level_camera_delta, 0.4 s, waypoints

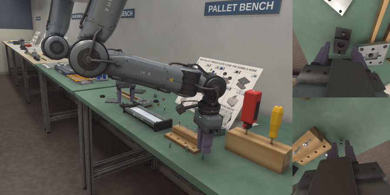R 201 363 662, 0 100 0, 20 0 -98, 22. L -96 368 1154, 0 100 0, 90 0 44, 60. Base. Camera 408, 1 29 96, 100 -4 0

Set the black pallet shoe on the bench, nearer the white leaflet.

R500500500500500500500 L501503496500498500500 B500500500
